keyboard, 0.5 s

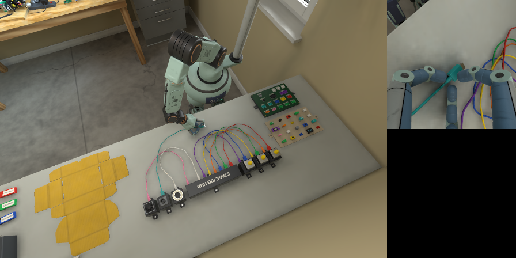R -8 1011 510, 57 82 11, 55 -28 -79, 20, tips 0 -18 132, 16 9 133, -15 10 132. Base. Camera 1019, -4 90 44, 100 4 0

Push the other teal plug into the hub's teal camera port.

> a1 f3 x15 thumb 0 5 0 index -4 -2 0 middle 5 -2 0
